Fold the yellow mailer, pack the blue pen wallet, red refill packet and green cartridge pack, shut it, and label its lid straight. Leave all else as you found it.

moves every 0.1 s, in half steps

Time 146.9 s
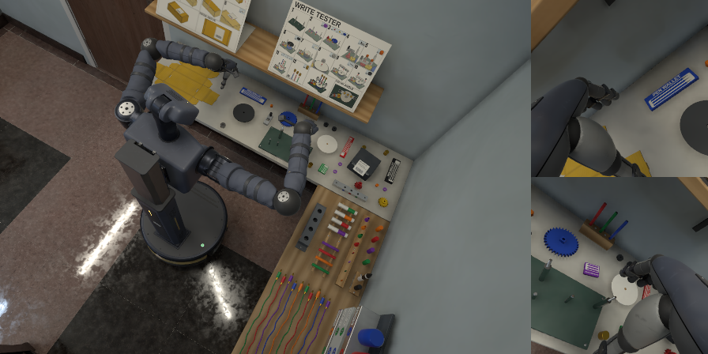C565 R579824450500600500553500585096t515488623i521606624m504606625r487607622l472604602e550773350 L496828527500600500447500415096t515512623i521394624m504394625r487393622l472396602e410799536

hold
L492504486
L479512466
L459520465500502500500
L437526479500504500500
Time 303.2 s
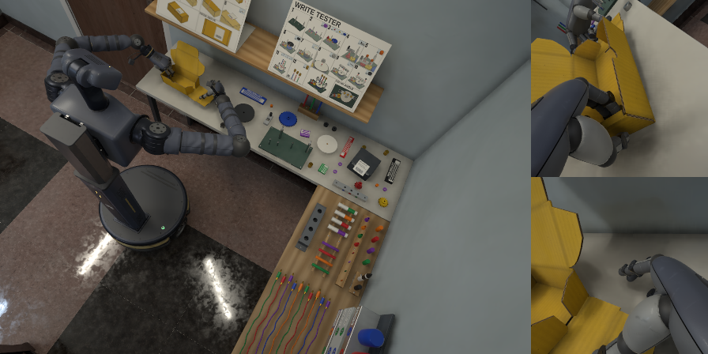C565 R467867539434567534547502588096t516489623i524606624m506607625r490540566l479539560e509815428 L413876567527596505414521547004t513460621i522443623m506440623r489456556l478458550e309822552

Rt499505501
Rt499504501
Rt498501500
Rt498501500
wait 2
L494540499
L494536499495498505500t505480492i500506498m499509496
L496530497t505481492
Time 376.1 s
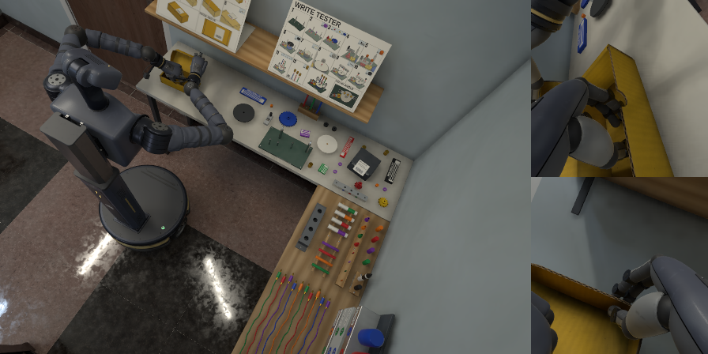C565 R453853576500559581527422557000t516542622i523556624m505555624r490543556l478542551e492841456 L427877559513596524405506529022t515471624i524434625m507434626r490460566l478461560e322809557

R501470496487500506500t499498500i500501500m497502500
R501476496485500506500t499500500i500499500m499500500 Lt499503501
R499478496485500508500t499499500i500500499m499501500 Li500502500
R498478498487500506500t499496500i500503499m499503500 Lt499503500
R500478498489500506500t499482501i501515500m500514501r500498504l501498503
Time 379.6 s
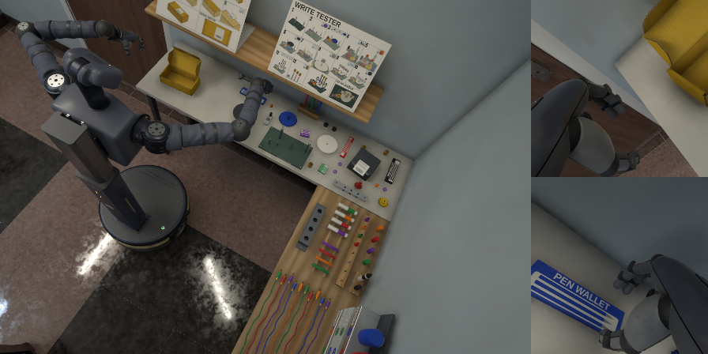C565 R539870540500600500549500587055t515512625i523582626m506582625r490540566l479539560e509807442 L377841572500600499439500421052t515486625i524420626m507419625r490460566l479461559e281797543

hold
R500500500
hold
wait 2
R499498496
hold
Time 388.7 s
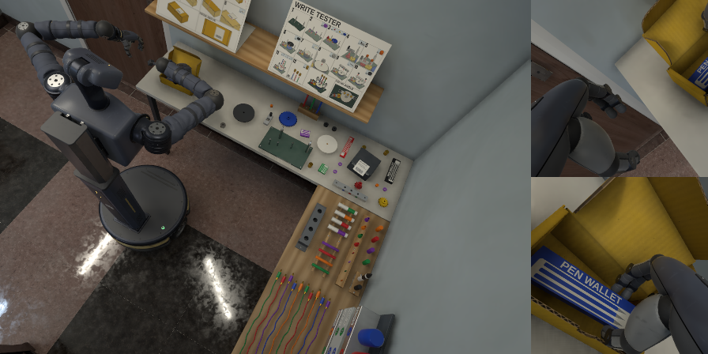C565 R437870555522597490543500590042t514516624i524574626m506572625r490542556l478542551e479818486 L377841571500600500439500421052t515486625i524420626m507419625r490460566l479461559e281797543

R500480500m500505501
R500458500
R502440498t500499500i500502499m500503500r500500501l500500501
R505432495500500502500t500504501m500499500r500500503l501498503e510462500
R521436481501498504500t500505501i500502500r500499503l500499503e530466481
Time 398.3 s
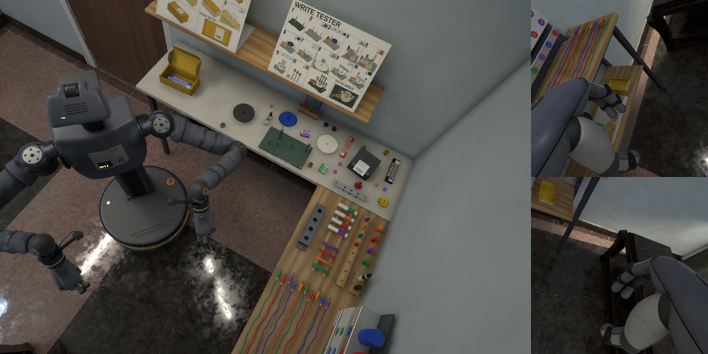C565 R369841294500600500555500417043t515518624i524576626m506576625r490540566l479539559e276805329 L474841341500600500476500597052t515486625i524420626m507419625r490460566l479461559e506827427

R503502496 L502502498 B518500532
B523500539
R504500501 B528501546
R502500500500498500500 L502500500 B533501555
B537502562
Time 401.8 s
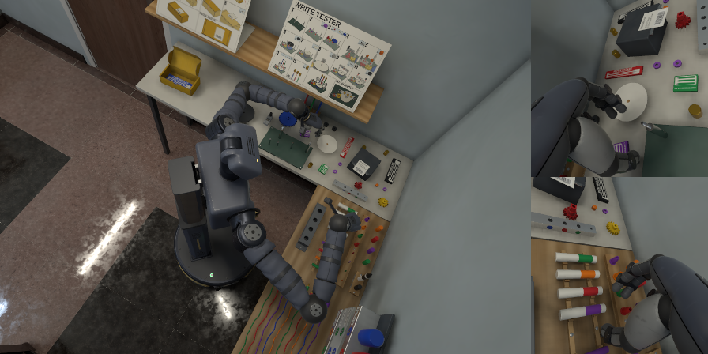C565 R623841352500600500591500542043t515518624i524576626m506576625r490540566l479539559e575805266 L594841464500600500400500492052t515486625i524420626m507419625r490460566l479461559e514827509

hold
hold
hold
hold
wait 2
Lt500502500i500497500m500502499
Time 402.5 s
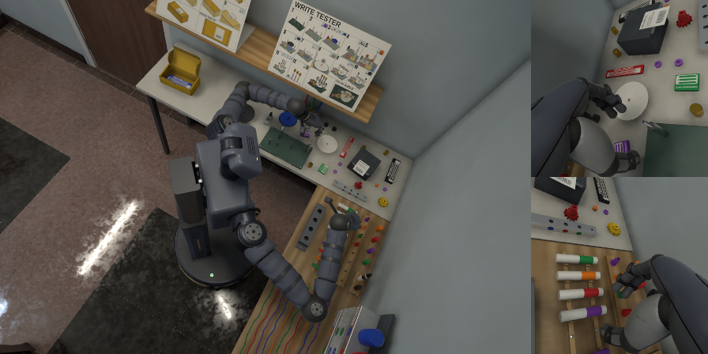C565 R624841353500600500591500542043t515518624i524576626m506576625r490540566l479539559e576805266 L594841464500600500400500492052t515486625i524420626m507419625r490460566l479461559e514827509

Lt500508501i498490501m499515493
Lt500517501i495484501m498529477
Lt500521498i494483499m499531460
Lt500517497i494485497m501520460
Lm501508478
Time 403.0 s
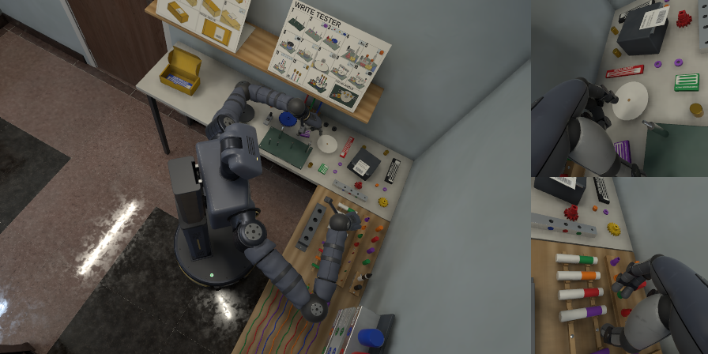C565 R624841353500600500591500542043t515518624i524576626m506576625r490540566l479539559e576805266 L594841464500600500400500492069t515510623i516396624m506456580r490460566l479461559e514827509

hold
Lm500500496
Lt500496501i500502500
L510502490500508500500t500485502i500510502
L524504476500518500500t500484499i499512501
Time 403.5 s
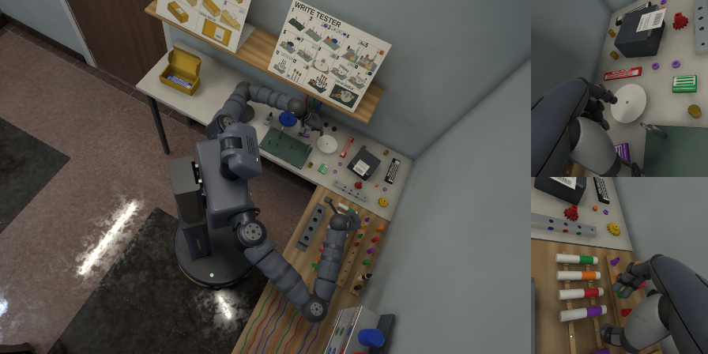C565 R623841353500600500591500542043t515518624i524576626m506576625r490540566l479539559e575805266 L596842462500600500400500496059t515503625i515401625m506456575r490460566l479461559e515828509

L536506466500526500500t500487496i500515495
L541508462500530500500t500491490i500512491
L541508460500532500500t500490488i500511489
L539508460500530498500t500491498i500507499m500500499r500500499
L539508460500530498500t500499497i500502494m501500500r499500500
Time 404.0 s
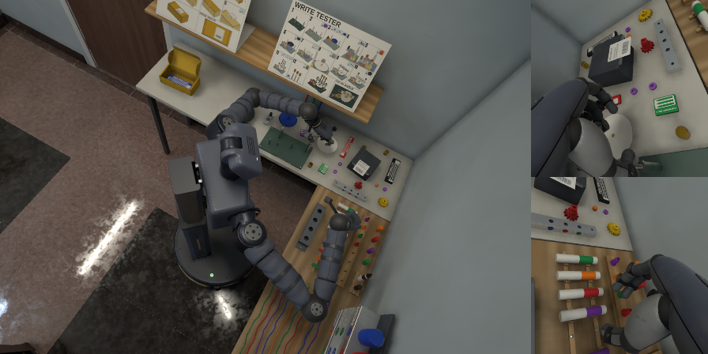C565 R624841353500600500591500542043t515518624i524576626m506576625r490540566l479539559e575805266 L607844452500600500403500524032t515485616i515420617m506456574r490460566l479461559e526830503

L539510462500530500500t500498496i500500499r499500500
L539512464500528500500t501491493i501507497m500500498r500500498l500499499
L534518467500524498500t500500496i500500497m499500500r501500500l500500501
L529528470498520498500t500499502i500504498m500500499l501500500
L525538472498518500500t499507502i499495499m500500501r500500501
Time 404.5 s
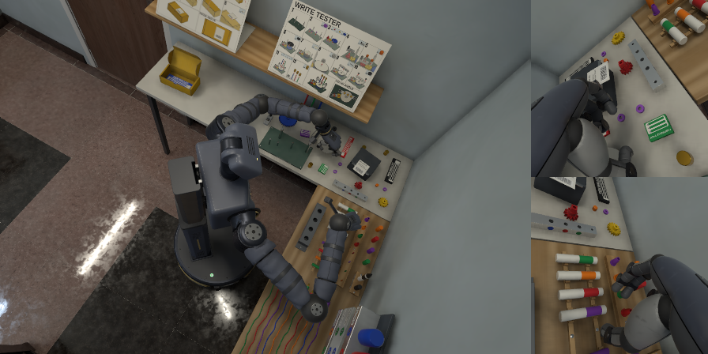C565 R624841353500600500591500542043t515518624i524576626m506576625r490540566l479539559e575805266 L616850442500600500412500547028t515483611i515423611m506456573r491460565l479461559e535833496

L520550475500512500500t499500500i500501500
L516560480500506500500t501494498i501506498m500500498r500500498l500500498
L511566484500504500500t501489497i502510497m500500497r500500497l500500497
L506566487t500504499i499496499m500500501r500500501l500500501
L504564489t500507499i499492500l500500502
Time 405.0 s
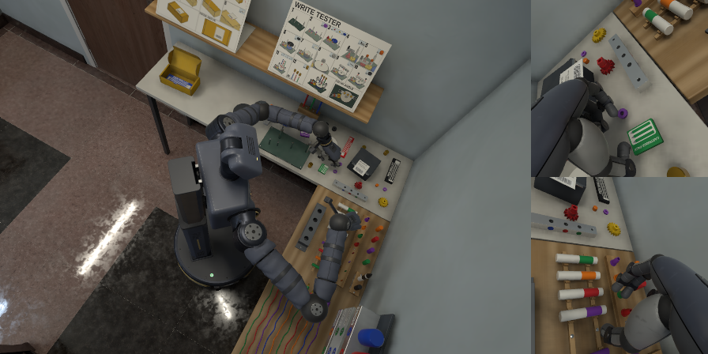C565 R624841353500600500591500542043t515518624i524576626m506576625r490540566l479539559e575805266 L620867437499600500414499551025t515481609i516425610m506457573r490460565l479461558e536839491

L504556490t500508500
L503534494
L500514498
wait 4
L500498500
L502498500
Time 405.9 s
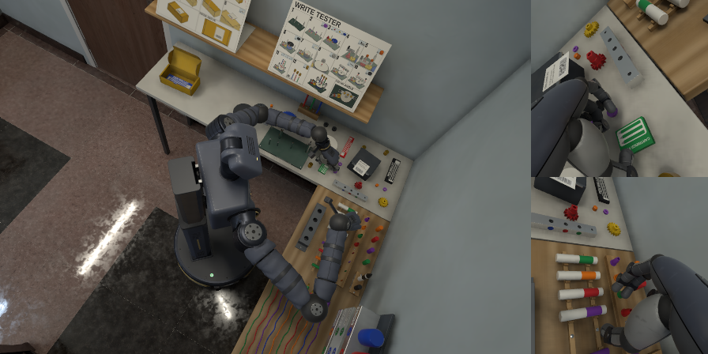C565 R624841353500600500591500542043t515518624i524576626m506576625r490540566l479539559e575805266 L620873436499600500414500551033t516486609i515420610m506456574r490460566l479461559e534843490

hold
hold
hold
Le502484511
Le502468523
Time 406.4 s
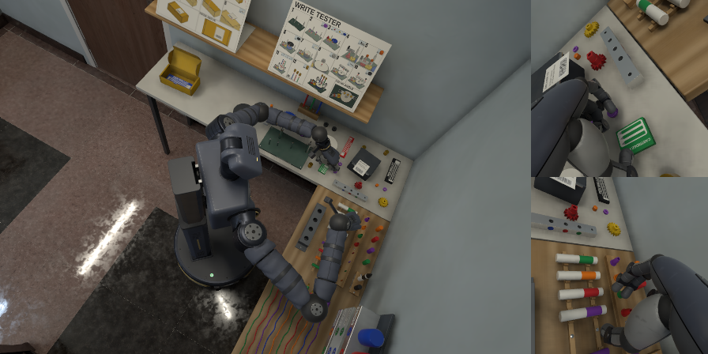C565 R624841353500600500591500542043t515518624i524576626m506576625r490540566l479539559e575805266 L621873436500600500414500551033t516486609i515420610m506456574r490460566l479461559e535841491

Le504460525
Le504458523
Le505462519
hold
hold
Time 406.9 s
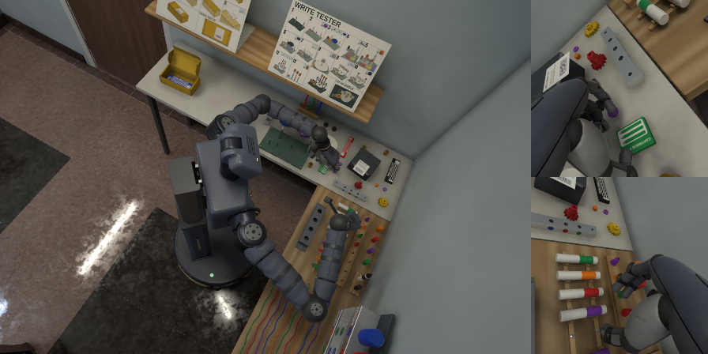C565 R624841353500600500591500542043t515518624i524576626m506576625r490540566l479539559e575805266 L621873436499600500414500551033t516486609i515420610m506456574r490460566l479461559e536832496

hold
L498514500500502500500
L498530502500504500500
L498534502500504500500
L498528500
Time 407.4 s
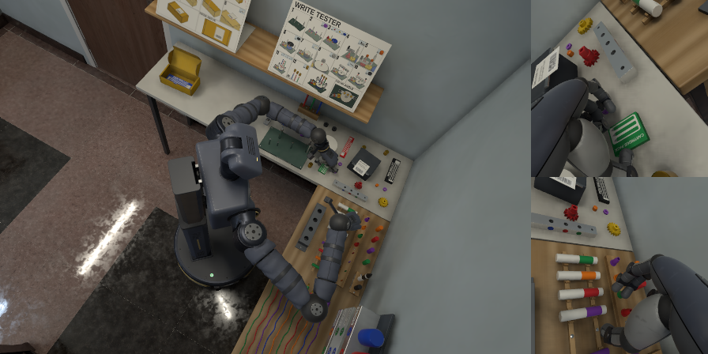C565 R624841353500600500591500542043t515518624i524576626m506576625r490540566l479539559e575805266 L620879437499600500415500553033t516486609i515420610m506456574r490460566l479461559e535834495

L500524500
L500520500t500498499i500501500
L500514500t500497499i500503499m500500499r500500499
L500508500t500498498i500502498m501500500r499500500
Lt500498500i500502500m500500499
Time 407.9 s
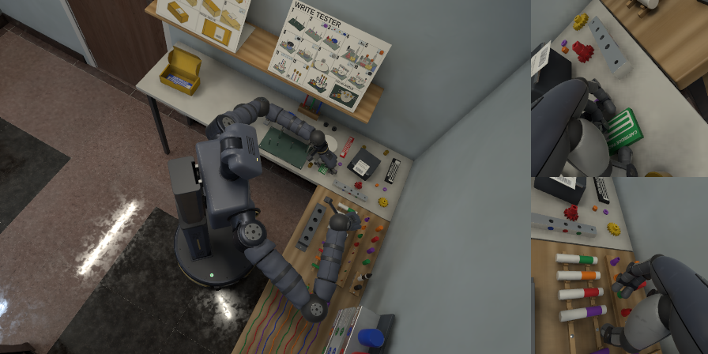C565 R624841353500600500591500542043t515518624i524576626m506576625r490540566l479539559e575805266 L620882436500600500415500553029t516484607i516422608m507456574r490460566l479461559e534836494

Lt500495499i500504499m500500497r500500498l500500498
Lt501493499i501507498r500500497l501500497
Lt501493498i501507497m500500497
Lt501494498i501506498m500500497r500500497l501499497
L500500500t501494498m500500497r500500497
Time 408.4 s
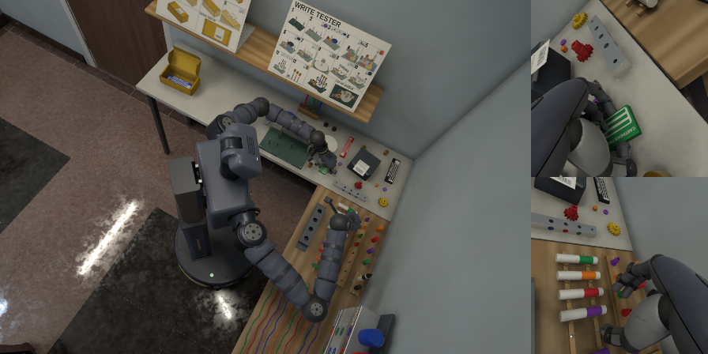C565 R624841353500600500591500542043t515518624i524576626m506576625r490540566l479539559e575805266 L620883437499600500415500553021t516478606i517427606m506456569r490460562l479460556e534836494

Li501505499m500500497l500500498
Lm500500497r500499497l500500498
Lt500494499i501507499m500500497l500500498
Lm500500497r500499497l500499498
hold
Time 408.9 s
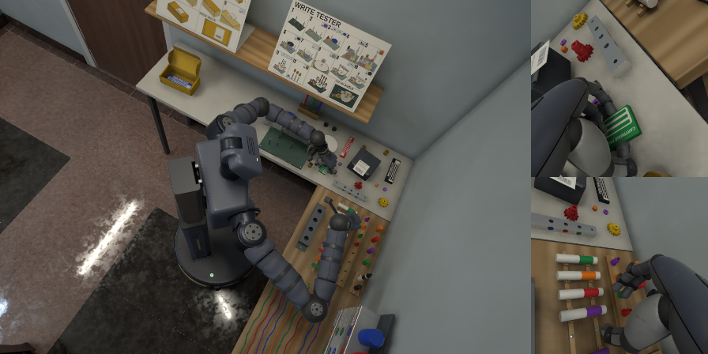C565 R624841353500600500591500542043t515518624i524576626m506576625r490540566l479539559e575805266 L620883437500600500415500553021t517478607i517428607m506456564r490459558l478460552e534836494

L500498500t500493498m500499498r500499498l500499499
L500486500
L500472500
L500462502r500499499l500499499
L498456502
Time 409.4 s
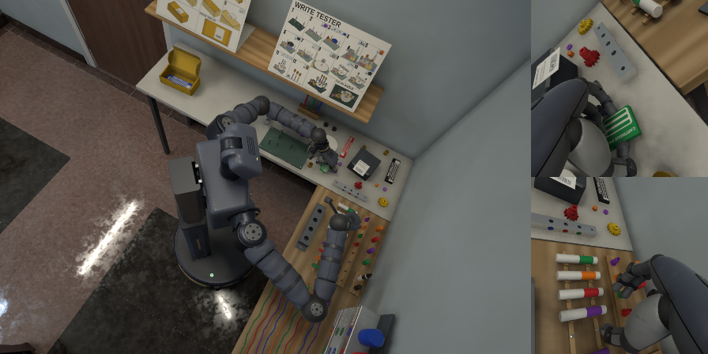C565 R624841353500600500591500542043t515518624i524576626m506576625r490540566l479539559e575805266 L620876437499600500415500553022t516478607i517428607m506455563r490458556l478458551e535834495

L498436502e508468512
L498412502
L495398503500498500500
L493396507500496500500
L480404521500488500500
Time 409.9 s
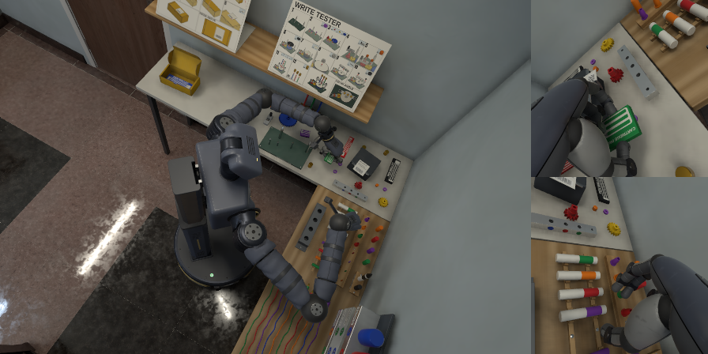C565 R624841353500600500591500542043t515518624i524576626m506576625r490540566l479539559e575805266 L619851438500600500414500551022t516478607i517428607m506455563r490458556l478458551e538824498

L467420537500478500500
L455448547500468500500
L451474552500464500500
L450490554500464502500
L450496556500464502500
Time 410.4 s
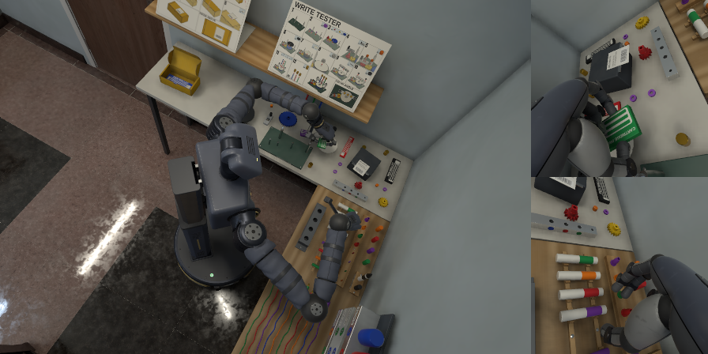C565 R624841353500600500591500542043t515518624i524576626m506576625r490540566l479539559e575805266 L607841450500600500403500525022t516478607i517428607m506455563r490458556l478458551e526818507

L450498556500462500500
L450500554500464500500e441482526
L455500549500468502500
L463498540500474502500
L480500521502484500500
